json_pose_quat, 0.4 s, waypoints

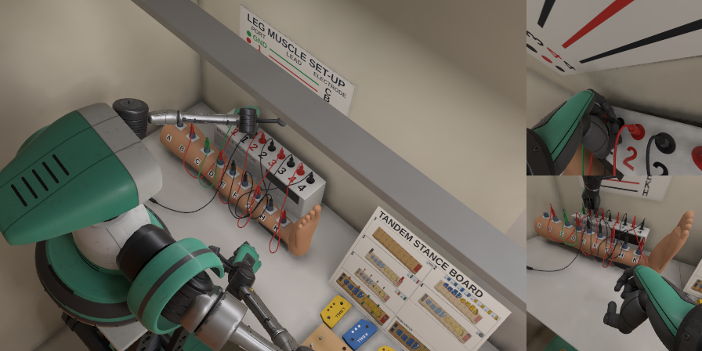R 275 -79 937, -7 50 -86, 99 14 1, 11, tips 18 28 106, 17 65 108, 7 43 74, -10 40 66, -21 39 59. L 632 201 957, 7 2 -100, -70 -71 -7, 1, tips 17 -35 106, 18 -56 109, 6 -45 63, -10 -43 56, -22 -41 51. Base. Camera -264 -632 2420, 44 38 -81, 71 -70 6
{"right": {"position": [0.275, -0.079, 0.937], "rotation": [0.197, -0.631, -0.729, -0.175], "gripper": 0.011, "thumb": [0.018, 0.028, 0.106], "index": [0.017, 0.065, 0.108], "middle": [0.007, 0.043, 0.074], "ring": [-0.010, 0.040, 0.066], "little": [-0.021, 0.039, 0.059]}, "left": {"position": [0.632, 0.201, 0.957], "rotation": [0.025, -0.924, 0.381, -0.028], "gripper": 0.001, "thumb": [0.017, -0.035, 0.106], "index": [0.018, -0.056, 0.109], "middle": [0.006, -0.045, 0.063], "ring": [-0.010, -0.043, 0.056], "little": [-0.022, -0.041, 0.051]}, "base": [0.000, 0.000, 0.000]}

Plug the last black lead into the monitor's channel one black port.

{"right": {"position": [0.276, -0.079, 0.937], "rotation": [0.197, -0.631, -0.729, -0.174], "thumb": [0.018, 0.027, 0.106], "index": [0.017, 0.066, 0.108], "ring": [-0.010, 0.040, 0.065], "little": [-0.021, 0.039, 0.060]}, "left": {"position": [0.632, 0.200, 0.959], "rotation": [0.023, -0.924, 0.382, -0.025], "gripper": 0.011, "thumb": [0.018, -0.028, 0.107], "index": [0.018, -0.066, 0.107], "middle": [0.006, -0.044, 0.073], "ring": [-0.010, -0.040, 0.065], "little": [-0.022, -0.040, 0.056]}}
